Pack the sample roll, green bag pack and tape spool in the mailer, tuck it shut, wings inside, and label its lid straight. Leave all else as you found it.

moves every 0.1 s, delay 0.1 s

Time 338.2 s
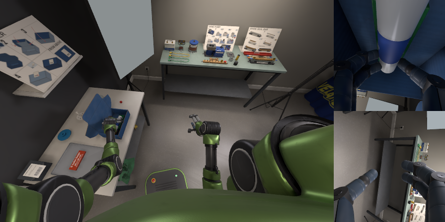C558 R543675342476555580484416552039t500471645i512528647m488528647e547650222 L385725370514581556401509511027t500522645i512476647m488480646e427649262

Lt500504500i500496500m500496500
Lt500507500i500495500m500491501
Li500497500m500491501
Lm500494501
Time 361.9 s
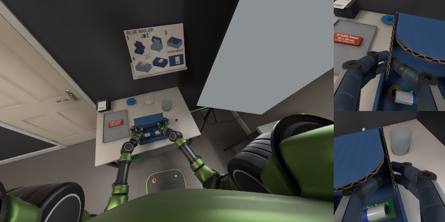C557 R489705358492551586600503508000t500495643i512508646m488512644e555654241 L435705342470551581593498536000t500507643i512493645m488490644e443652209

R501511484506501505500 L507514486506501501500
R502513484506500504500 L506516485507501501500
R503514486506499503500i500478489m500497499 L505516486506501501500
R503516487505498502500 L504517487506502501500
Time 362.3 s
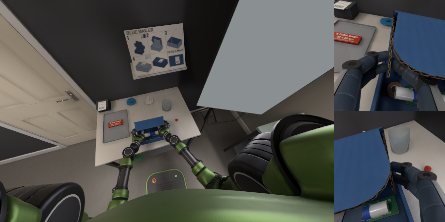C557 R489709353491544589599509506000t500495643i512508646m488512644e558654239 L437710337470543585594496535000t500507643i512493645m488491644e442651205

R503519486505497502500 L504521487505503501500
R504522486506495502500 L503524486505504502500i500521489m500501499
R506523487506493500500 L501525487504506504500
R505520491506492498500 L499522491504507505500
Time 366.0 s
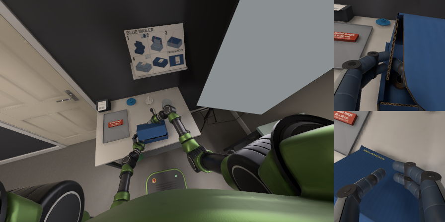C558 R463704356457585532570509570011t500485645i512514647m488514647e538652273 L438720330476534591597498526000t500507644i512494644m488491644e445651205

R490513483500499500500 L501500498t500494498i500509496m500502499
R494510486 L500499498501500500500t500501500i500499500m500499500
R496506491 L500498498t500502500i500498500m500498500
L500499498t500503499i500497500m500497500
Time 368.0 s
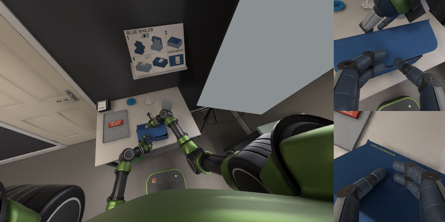C558 R459709351457585531570509571012t500485645i512514647m488514646e538652271 L466700319513564576598501483013t500515645i512486646m488486647e440647193

Rm500500501 L506509505
hold
hold
L501500500
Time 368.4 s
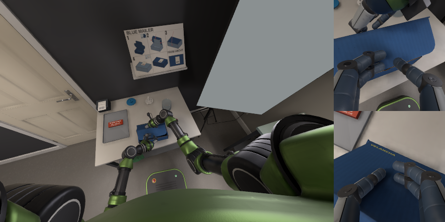C558 R459709351457585531570509571012t500485646i512514647m488514647e538652271 L468703322514564576598500481012t500515645i512486646m488486646e439649198

Rt500499500
hold
R502501497t500499499 L501508501
R503503495 L501520503500501500500
R504504493 L501527505
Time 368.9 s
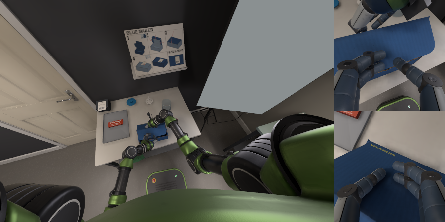C558 R459709351457585531570509571012t500485646i512514647m488514647e538652271 L468703322514564576598500481012t500515645i512486646m488486646e439649199

R503504494 L500526505
R503504494t500501500 L500522504
R502504494 L500519502
R502504493 L500518500
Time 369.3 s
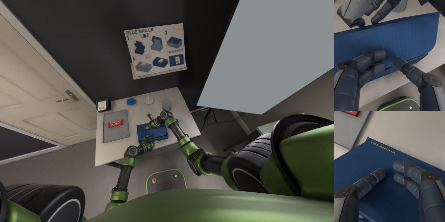C558 R460710349457585531570509571012t500485645i512514647m488514647e539653269 L468713324515564575598500480012t500515645i512487646m488486646e440651203

R502504494m500500499 L501516499
R502505494 L501514499i500498501
R502505494 L501513499i500497502
R502506494 L501511498i500496502
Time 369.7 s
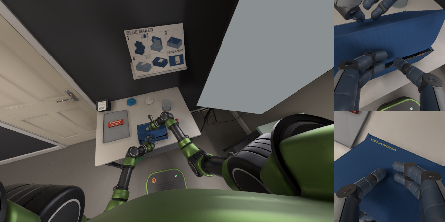C557 R461712347457585532570509571012t500485645i512514647m488515646e540653268 L468718324515564575598500480011t500515645i512488645m488486646e440651205

R502506493m500499500 L501509497
R502507493 L501508496i500495502
R502508492m500498500 L501506496i500495502
R502507493 L501504496i500494502
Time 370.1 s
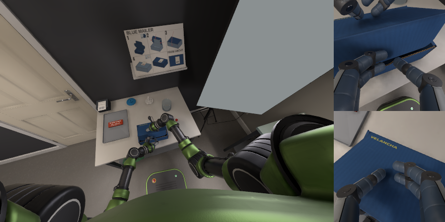C558 R461714345457584532570509571012t500485645i512514647m488515647e541653266 L469722323515564575598500480011t500515645i512488646m488486646e440651205

R502505495 L501501498
hold
Rm500496499
hold
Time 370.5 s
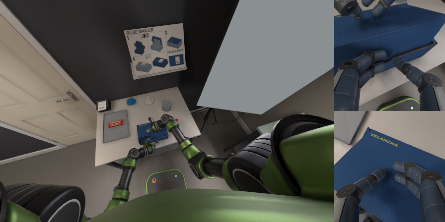C558 R461715345457584532570509571012t500485645i512514647m488515647e541653266 L469723322515564575598500480012t500515645i512486647m488486646e439651205

Li500495501
R502503496 L496492497501501502500
R503505495m500496499 L491483494501502505500
R503509493 L478474498502504509500
R503512492 L465470507502506514500t500502500i500494501m500498500
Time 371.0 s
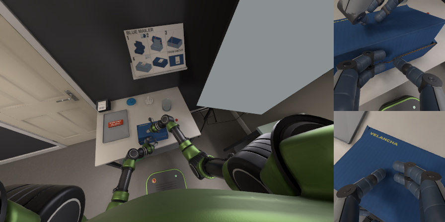C558 R462716344457584532570509571012t500485645i512514647m488514646e541653265 L467720321514564576598504479013t500515645i512485647m488486646e440651203

R503515492 L452470515502506518500t500506500i500489501m500493500
R502515494m500498500 L446474519501505519500i500494500
R501514495 L443477520500504520500i500499499
R501513495m500500501 L441479521500503520500
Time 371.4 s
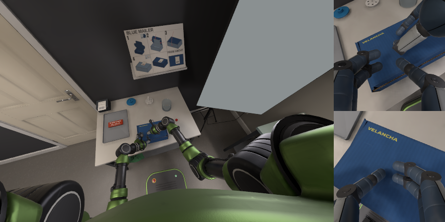C557 R462721342457585532570509571010t500485645i512514647m488512646e541654265 L450710326507564576593523472025t500520645i512477647m488481646e445651205

R501510496 L441480520499503520500
R501508496m500501501 L441480521500504520500
R501506497m500502501 L442481522500505520500i500501500
L443481524501505519500
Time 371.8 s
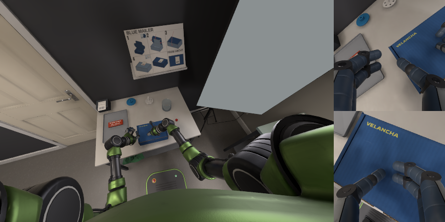C558 R463724341457585531570509571010t500485645i512514647m488512646e541654265 L429703334495564576583544468025t500521645i512479647m488479646e446653214

R501493501499501501500 L444481526501506519500
R503481503497502502500m500503501 L445481528501507518500
R506465508494506506500m500502500 L447481530501507518500
R510454512490509510500 L448481532502507517500
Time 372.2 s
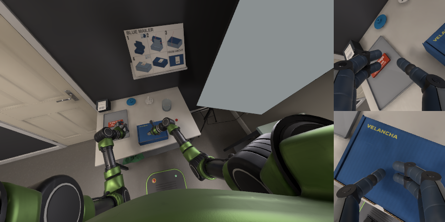C558 R464719342456585530572513569012t500485645i512514647m488514647e542654264 L407696345487561579566564461025t500521645i512479647m488479646e441655230

R514448515487512513500 L449481534502507516500
R517447517486513514500 L450482535502507515500
R518447517485513515500 L450482535502506515500
R518447517485513515500 L451483536502506514500
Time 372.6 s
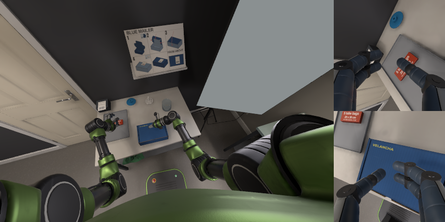C558 R469701347446581523577536553012t500485645i512514647m488514647e544654264 L389690358483555582549576458025t500521645i512479647m488479646e433653245

R517446517484513514500 L450483536502506513500
R516445517484513513500 L450483536502505513500
R515445516483513511500 L450483535502504512500
R515445515482513509500 L451482535502504512500
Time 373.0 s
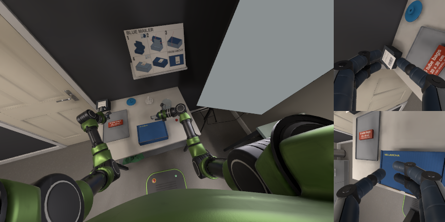C558 R474681353437576517576557531012t500485645i512514647m488514647e545654266 L371684371481551584534584457025t500521645i512479647m488479646e422649259

R514445515480513506500 L450481534502503511500
R514445515480514503500 L449481533503503511500
R513450513481513501500 L448481531503502510500
R511458510484512500500 L448480529503501510500
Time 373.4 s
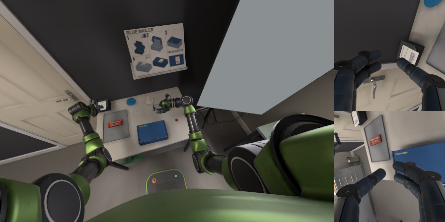C558 R478665358435576510576564507012t500485645i512514647m488514647e545653270 L354679382479546586522588459025t500521645i512479647m488479646e414643269

R508471506490508500500 L453480525502500509500
R505484502495505500500 L461483520502500508500
L474488512
L487493505
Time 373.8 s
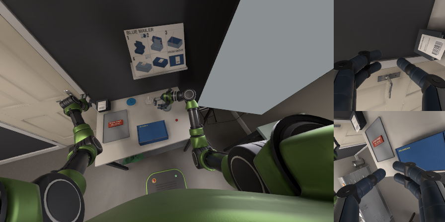C558 R481655360436577507576564492012t500485645i512514647m488514647e545652274 L338673391475541588513591461025t500521645i512479647m488479646e404632279

L497496500500499501500
hold
hold
hold
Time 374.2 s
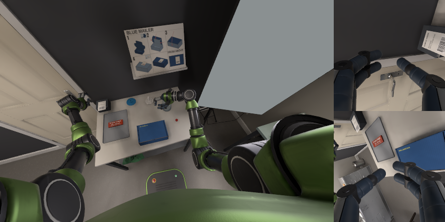C558 R481655360436577507576564492012t500485645i512514647m488514647e545652274 L336672391474541588512591461025t500521645i512479647m488479646e402630281

hold
hold
hold
L502498499
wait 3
R501500499
R501503499e500503502 L501502499e499502501
